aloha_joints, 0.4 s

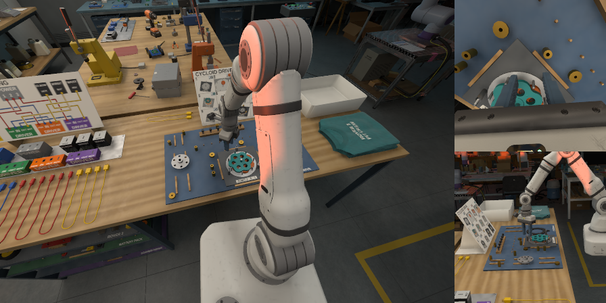R joints -9 28 116 0 36 -50, 523 74 85, 0 0 -100, 86 -51 0, 39. Torso joints 544. Base. Head -6 52. Camera -1 142 708, 61 -7 -79, -11 -99 0
[-0.160, 0.495, 2.027, -0.004, 0.623, -0.869, 0.36, 0.544, 0.000, 0.000, 0.000, -0.112, 0.906]

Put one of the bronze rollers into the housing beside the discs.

[-0.158, 0.606, 1.894, 0.004, 0.639, -0.504, 0.21, 0.544, 0.000, 0.000, 0.000, -0.113, 0.905]
